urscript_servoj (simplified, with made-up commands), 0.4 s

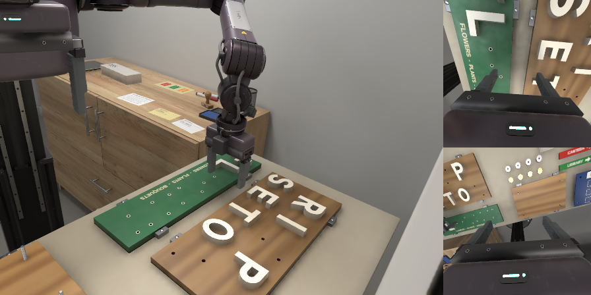R joints 157 3 -141 109 -27 51 -165, 435 -34 322, 0 0 -100, 0 -100 0, 110. L joints 94 78 -117 113 -69 -9 44, 375 369 57, 0 1 -100, 98 17 0, 84. Torso joints 887. Base. Camera 851 -98 479, -65 60 -46, 65 76 9
right: servoj([2.7425, 0.0491, -2.4634, 1.9037, -0.4652, 0.8944, -2.8879])
right: rq_move(0)
left: servoj([1.6443, 1.3588, -2.0418, 1.9724, -1.1964, -0.1518, 0.7594])
left: rq_move(61)
set_torso([0.887])
set_base([0.000, 0.000, 0.0000])

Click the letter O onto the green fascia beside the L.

right: servoj([2.7434, 0.0497, -2.4616, 1.9052, -0.4655, 0.8939, -2.8864])
left: servoj([1.6029, 1.0441, -1.9831, 1.8173, -1.1941, -0.0884, 0.9309])
